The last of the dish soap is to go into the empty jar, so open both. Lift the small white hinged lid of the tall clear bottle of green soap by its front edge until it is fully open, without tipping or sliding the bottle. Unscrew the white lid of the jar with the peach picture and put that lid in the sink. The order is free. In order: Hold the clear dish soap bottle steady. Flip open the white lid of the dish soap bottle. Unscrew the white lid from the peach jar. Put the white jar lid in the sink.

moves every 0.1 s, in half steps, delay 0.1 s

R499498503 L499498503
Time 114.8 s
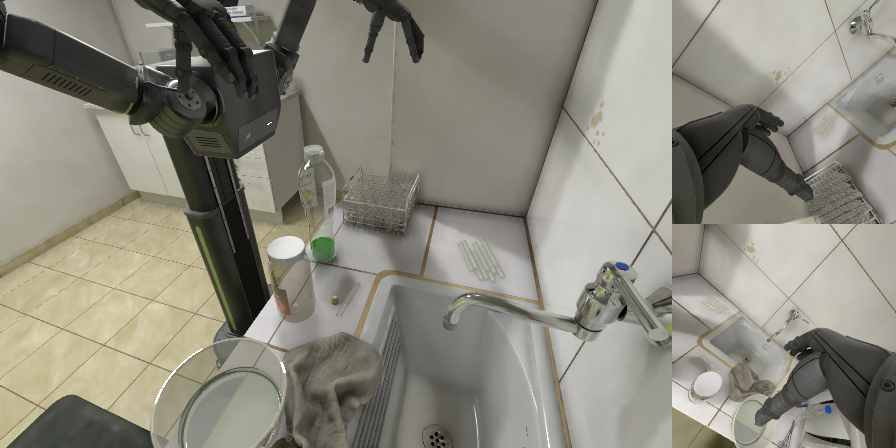C535 R464518349500600500593500464081t513490603i518589604m503590605r489590602l476588586e374496376 L526522425500600500406500535081t513510603i518411604m503410605r489410602l476412586e490476509

Rt500499500i500502500
Rt500493497i500508496m500505498r500502499
Rt500486492i500515491m500512493r500508496l500504497
R498498505t499483489i500519487m500515490r500512493l499508494 L498500505
Rt500486489i500516488m500514490r500518488l498514487
Ri500510491m500511492r500513490
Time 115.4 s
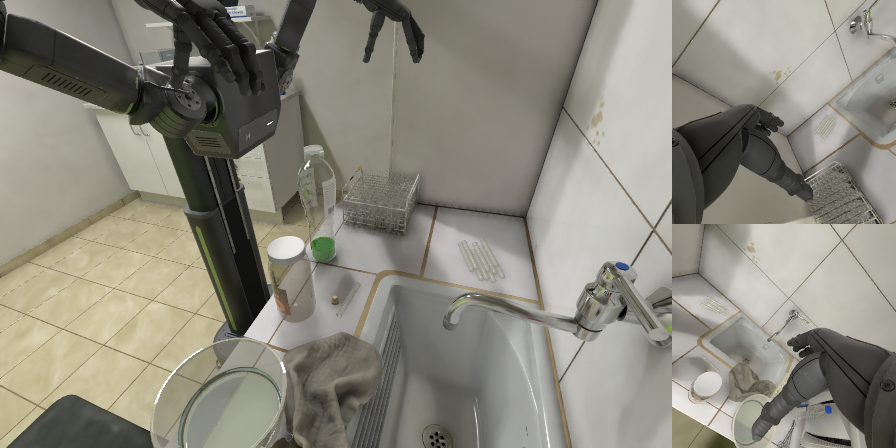C535 R464518349500600500593500465081t512477596i518602598m503600599r489597599l477590584e374496376 L526522425500600500407500535081t513510603i518411604m503410605r489410602l476412586e490476509

Ri500503496m500506495r500508493l498511488
hold
Ri500498502m500499501r500499500l500501498
R500504506502500499500t500504504i500495504m500495504r500495504l501497503 L494502500
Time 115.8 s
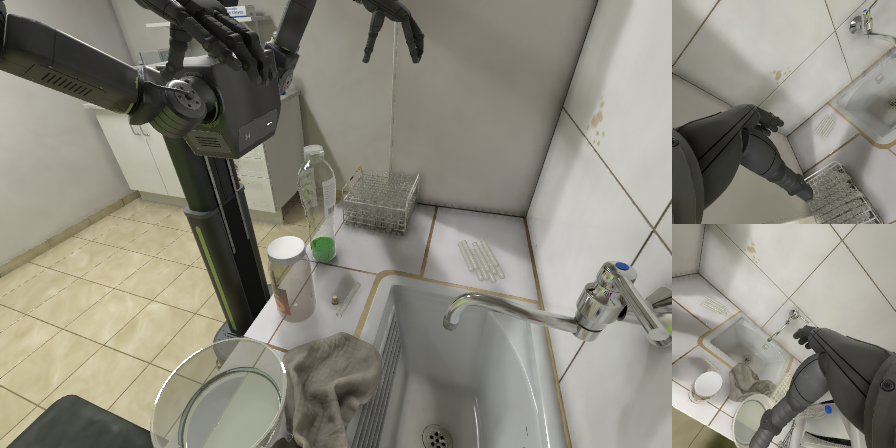C535 R464517349500600500593500465081t513469590i518610590m503610591r489610588l475603573e374496376 L526522425500600500406500535081t513510603i518411604m503410605r489410602l476412586e490476509

R504510511506500500500i500495504 L484506497499502498500
R507522519515498499500t500504503i500494504m500494504r500496504 L465516491497506497500e497500497
R512536528523496500500t500503502r500497503 L447528483495508493500e501500496
R518552538532494499500 L425540476495510491500e496500489
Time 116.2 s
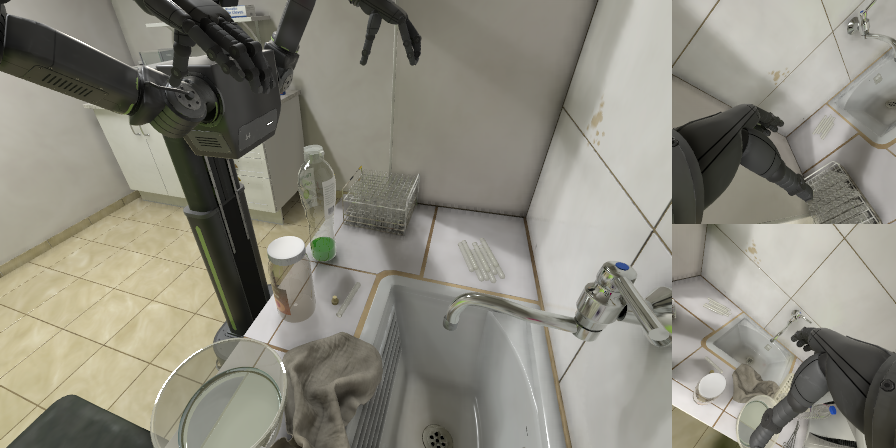C535 R465519351500600504594501465081t513473593i518605594m503605595r489605592l476598578e374497375 L524524424501600500407501537081t513510603i518411604m503410605r489410602l476412586e489476509

R523564545540494498500t500502502i500501500m500501500 L411550471494512489500e497502480
R526570548544494499500t500507504i500495503m500497502 L400554466494514489500e487500471
R527570550544494499500t500501500i500499500m500500501 L398558465493516488500e488504462
R527572552544494499500t500500499 L398558465493516488500e492510454
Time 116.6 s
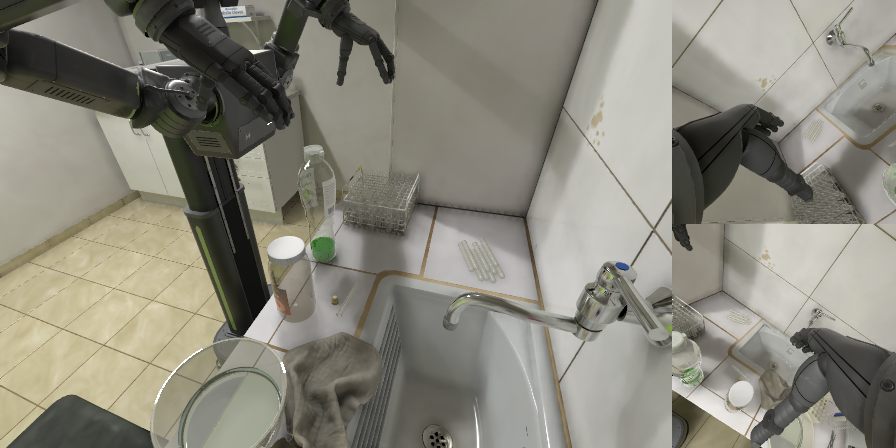C535 R469530358500597526595508469081t513477596i518602596m503603597r489603594l476597578e376502369 L510532419507600496410508543081t513510603i518411604m503410605r489410602l476412586e488476506

R527572552544494499500i500502499m500501499 L398558465494516489500e504522445
R527572552544494499500 L403554467494516489500e515532441
R527574552544494499500 L413548470493514492500e519540440
R527574552546494498500 L430538477494510494500e513534448
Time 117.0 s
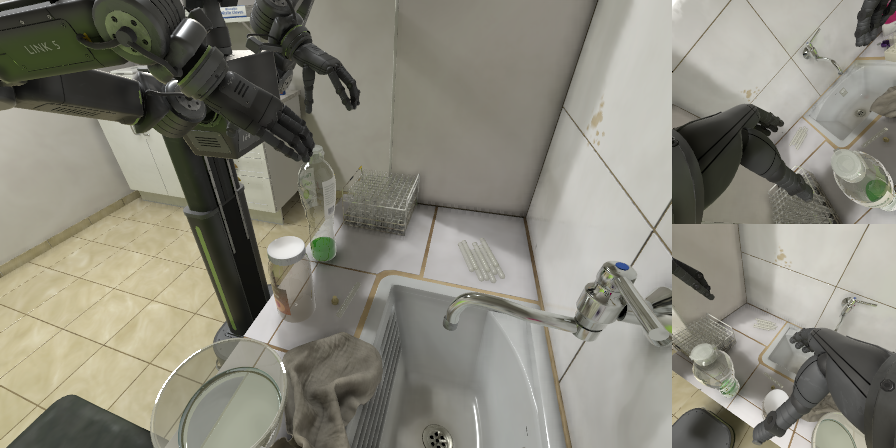C535 R474543367499586551596516476081t511477596i518602596m503603597r489603594l476598578e379511362 L493542412514599492415516551081t513510603i518411604m503410605r489410602l476412586e487479497

R525574552544494499500 L450526484496508495500
R525574552544494499500 L470516494
R525574552544494499500 L485508499
R528574554544494499500
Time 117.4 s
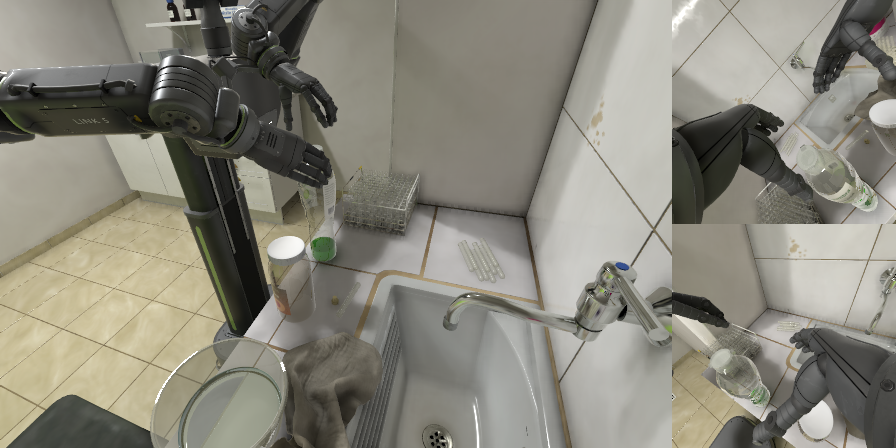C535 R479556377496569573597521485081t511477596i518602596m503603597r489603594l476598578e383522356 L483548407518598489419521555081t513510603i518411604m503410605r489410602l476412586e488483490

R528574554544494499500
R527572550542494500500
R523566547538494499500
R516554539532496499500
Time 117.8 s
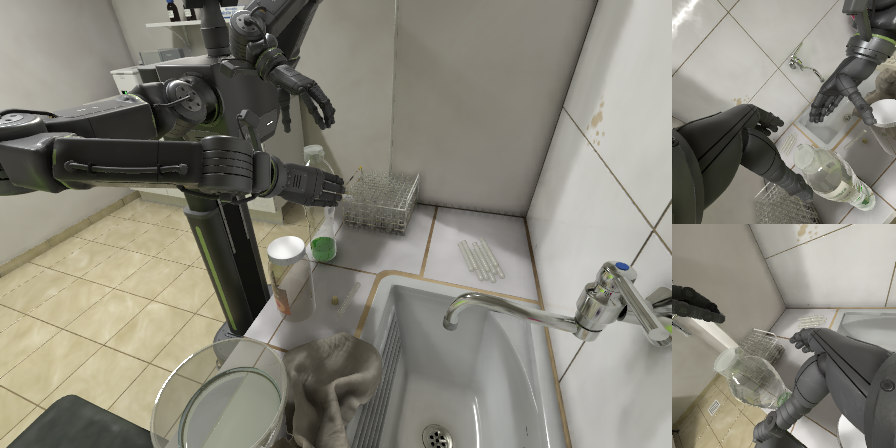C535 R484568386493546588597523495081t511478596i518602596m503603597r489603594l476598578e390536352 L482548407517598489419521555081t513510603i518411604m503410605r489410602l476412586e488483489

R513538529522498501500 L498498505
R507522519513500500500
hold
hold
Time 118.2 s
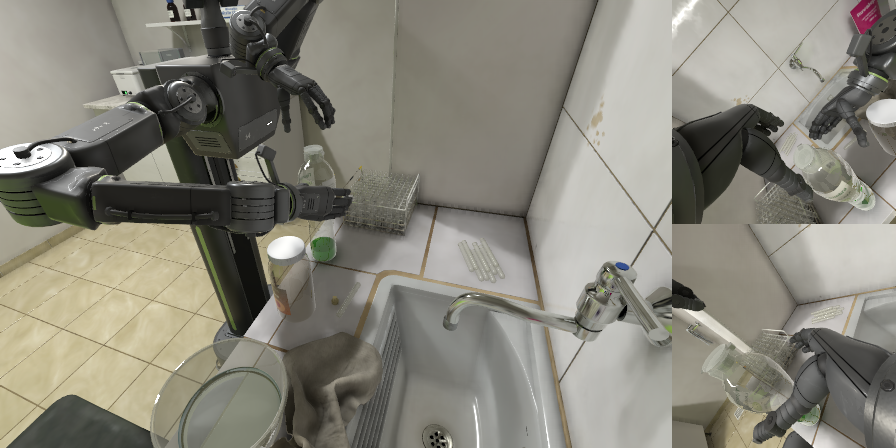C535 R487576392491532594597523501081t511478596i518602596m503603597r489603594l476599577e394546351 L482548407517598489419521555081t513510603i518411604m503410605r489410602l476412586e488483489

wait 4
R498498505 L498498505
hold
hold
hold
R499498509t502501502i500497502m500497502r500495503l500497503
R498500518t502504503i500495503m500495503r500493504l500495504
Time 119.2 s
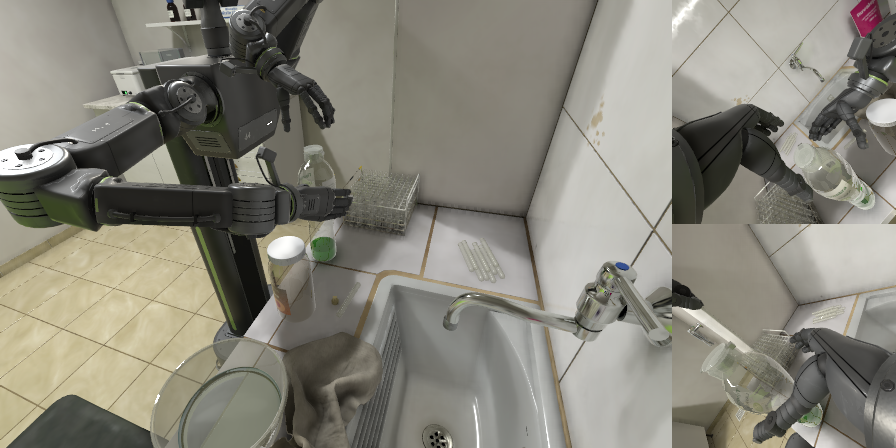C535 R487576392492531595597523501081t511478596i518602596m503603597r489603594l476599577e394546351 L482548408517598489419521555081t513510603i518411604m503410605r489410602l476412586e488483490

R498502529m500495503l500495504 L499498504498502501500
R497506537i500496503m500496503r500495503l500496503
R496510548t500502501i500497502m500496503 L501498504
R496512553i500496503m500496503
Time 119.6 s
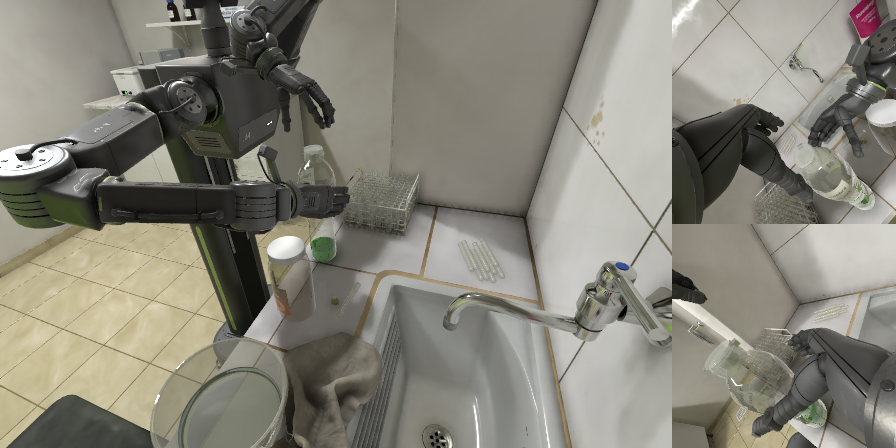C535 R486577396492531595597523501081t513482599i518597599m503598600r489596599l476593582e394546351 L482548408517598488419521555081t513510603i518411604m503410605r489410602l476412586e489483490

R496512548t500502501 L501498502500502500500
R496508542t500501501i500499500m500499500
R496506531t500509503i500494502m500497501
R497504520t500501500i501500500m500501500 L499500504
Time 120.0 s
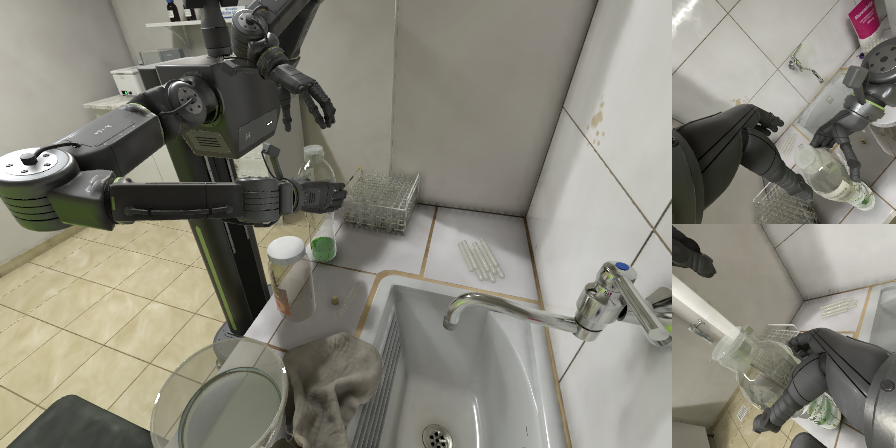C535 R486579404492531595597523501081t513484600i517594602m503594603r490595600l476592583e394548351 L483548408517598488420521556081t513510603i518411604m503410605r489410602l476412586e489483490

R498502511t500505501i500497501m500498500
Rt500497499i500502499m500501499
Rm500501500
hold
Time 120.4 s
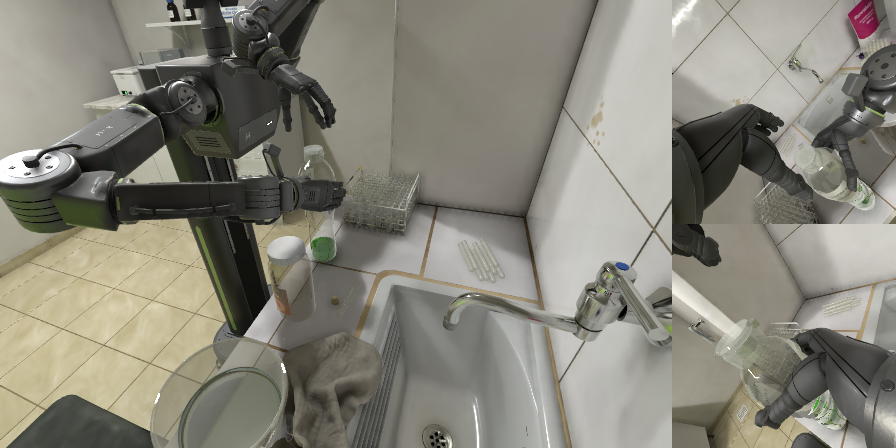C535 R486580406492531595597523501081t513489602i518591603m503592603r490595600l476592583e394549351 L483548408517598488420521556081t513510603i518411604m503410605r489410602l476412586e489483490

hold
Rt500503502i500497502m500495502r500495502l500496503
Rm500494502
Rt500504502i500496502l500495503
Rt500504502i500496502m500496501r500497501l501496503
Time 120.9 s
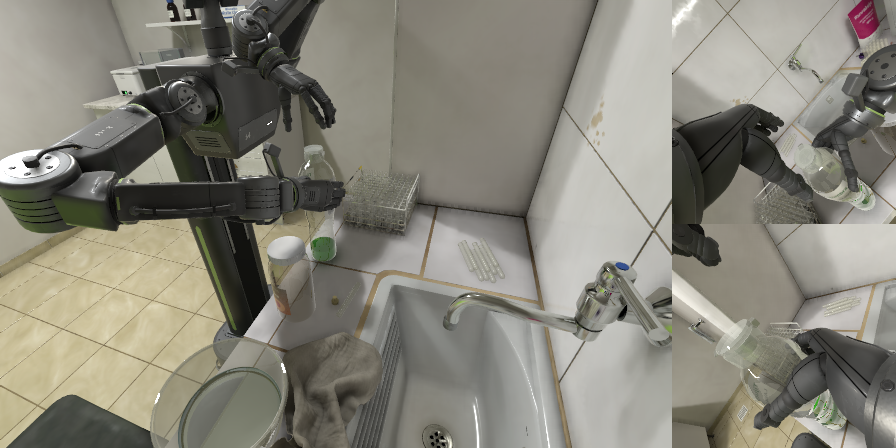C535 R486580406492531595597523501081t513487602i518591603m503590605r490591601l476589585e394549351 L483548408517598488420521556081t513510603i518411604m503410605r489410602l476412586e489483490

Rt500499500i500498501m500494500r500493501
Ri500501500r500498501
Rt500508502i500496501m500499500l500498501
Rt501525506i500490503m500498501r500499500
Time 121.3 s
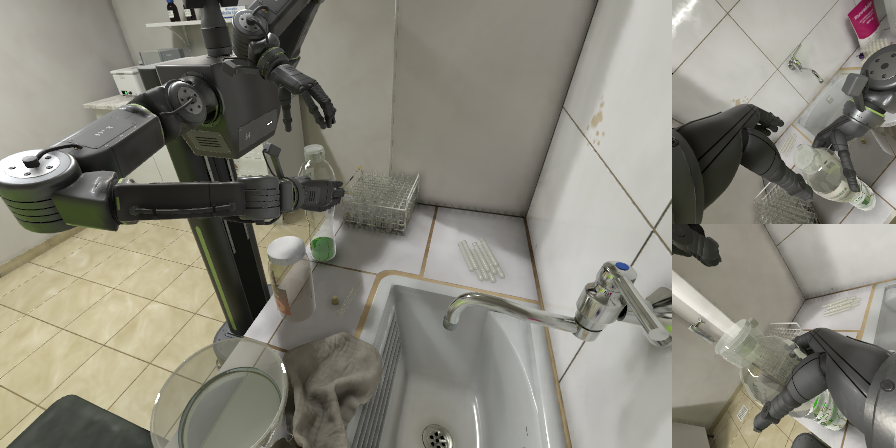C535 R486580406492531595597523501081t512485601i518590604m503585605r490588602l477584588e394549351 L483548408517598488420521556081t513510603i518411604m503410605r489410602l476412586e489483490

Rt501538504i499483504m500493501r500497501l500498501
Rt500539502i499481504m500489501r500494501
R499502503t499535501i499479504m500488500r500493502l500497501
R499506503
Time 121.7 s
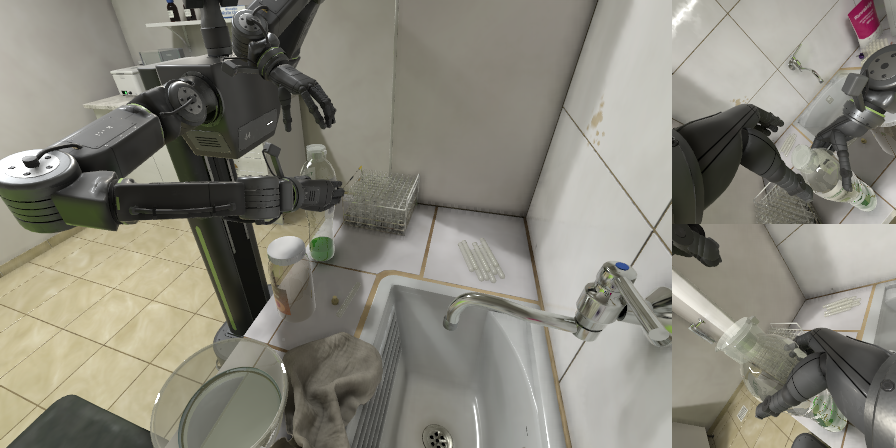C535 R486579406492531595597523501079t514496605i518589604m503586606r489589602l477583588e394548351 L483548408517598488420521556081t513510603i518411604m503410605r489410602l476412586e489483490

R499508503t498531500
Rl499499501
hold
Rt495532500i499482503r500495501
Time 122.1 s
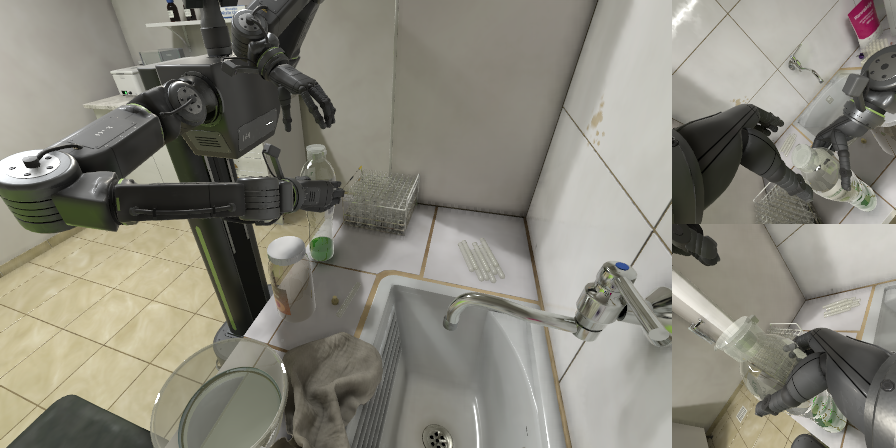C535 R486580406492531595598522501076t515496605i518586605m504584605r490587603l478582589e394549351 L482548408517598488420521556081t513510603i518411604m503410605r489410602l476412586e489483490

hold
Rl500498501
L501500502t500496501i500505501m500505500r500505500l500503502
Rt494531500i499483503r500495501 L503506501
L504514501500502500500i500506501m500505500r500505500l500503502
L509524501t500494500i500505500m500505500r500505500l500504502e524526489
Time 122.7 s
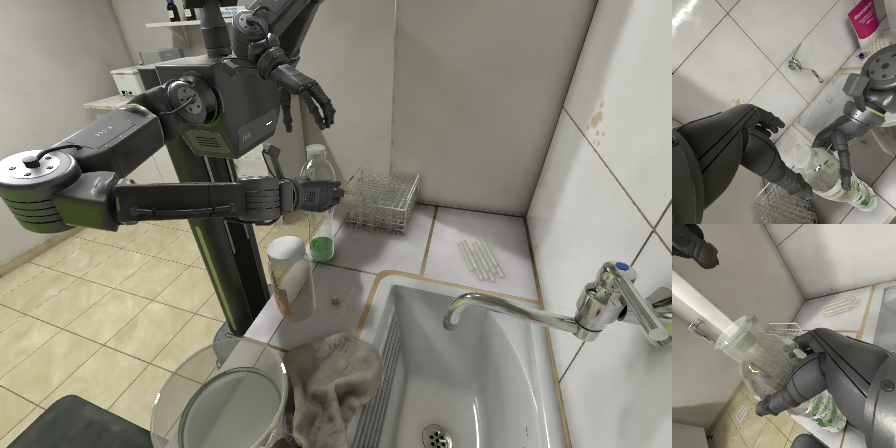C535 R486580406492532595598522501076t515497605i519586605m504584605r490587603l477582589e394549351 L483548408517598488420521556080t513507604i518415605m503414605r490414602l476414587e489483490

Rt493531500m500490501l500499501 L513534500t500497500i500501500m500501500r500505500l500504502e531534487
L515540499500502500500t500483502i500507501m500504500e534540483
L512540498t500498500i500501500m500502500l501500500e530538483
L508534499t500486500i500507500m500504500l500501500e526534484
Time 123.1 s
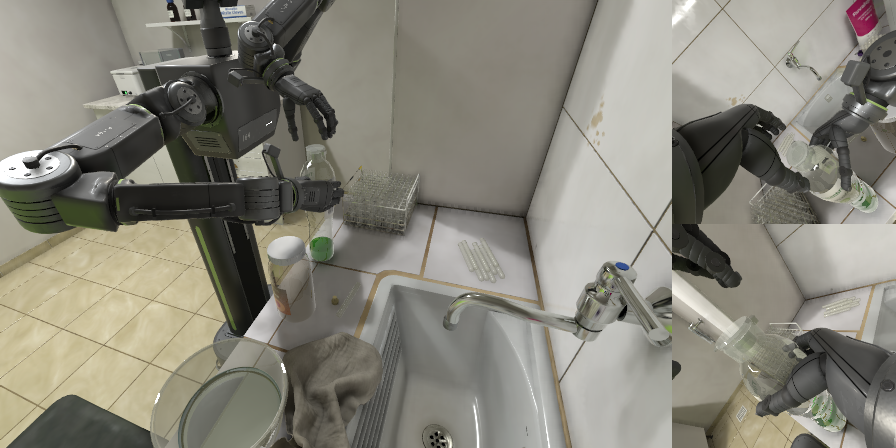C535 R486580406492532595597522501076t515496605i519586605m504584606r490587603l478582589e394549351 L485554407517598488421521557069t513500605i518420606m503418605r490419602l476419589e494488488

L506524500t500506499i500498499m500501500e519526489
Rt492531500r500495501l500499500 L503514501t500506499e512516491
L501508502
hold
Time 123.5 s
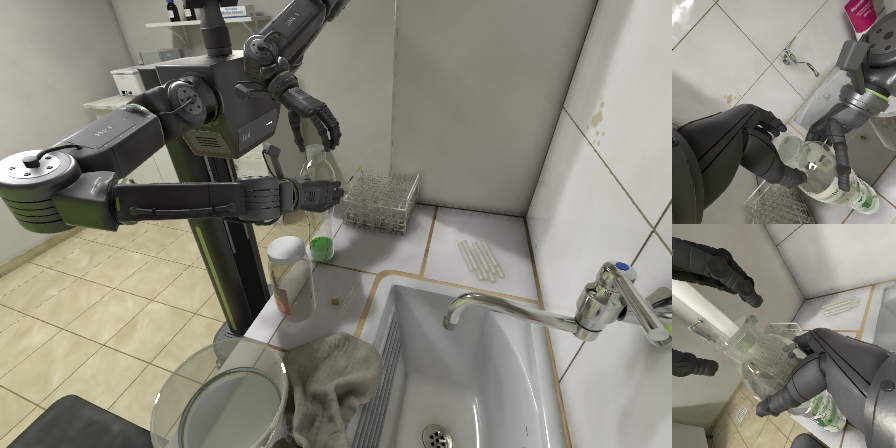C535 R486580406492532595597522501076t514496605i519585605m504584606r490587603l478582589e394549351 L486559407517598488421521558064t513498605i518422605m503421605r490420602l477420589e498493486

L501500502
hold
hold
hold
L499498503t500496500i500504500m500503500r500503500l500510503
